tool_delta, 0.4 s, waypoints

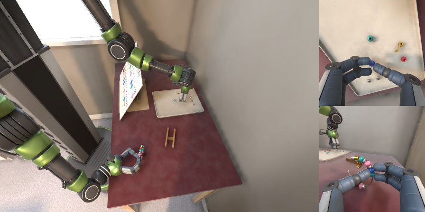R -70 674 249, 96 -4 29, 27 -19 -94, 5, tips 0 -11 128, 12 11 130, -12 11 130. L 171 700 644, -1 100 -3, 31 4 95, 2, tips 0 11 128, 12 -11 131, -12 -6 129. Base. Camera 732, 2 77 64, 100 -2 0

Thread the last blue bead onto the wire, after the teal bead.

R500500500500500500495t500503499i500495497m500497499 L500493492502502505498t500497499i500503498m500500501 B500500500
